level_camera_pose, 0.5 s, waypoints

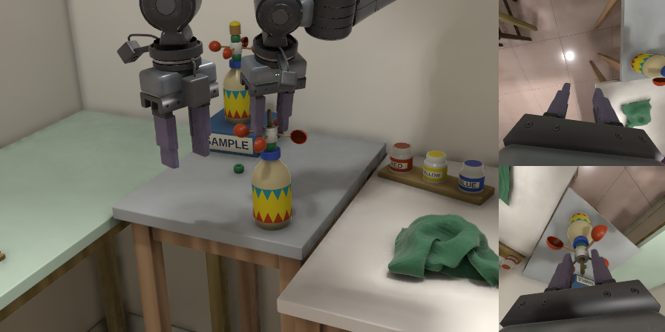R 17 384 1038, -9 97 23, -93 0 -36, 36. L -104 348 843, 0 100 0, 73 0 68, 44. Base. Camera 571, -2 40 91, 100 4 0
R504596510491597523407500464036 L474587461500600500573500568044 B500500500

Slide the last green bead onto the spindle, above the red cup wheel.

R504585510491597523407500464039
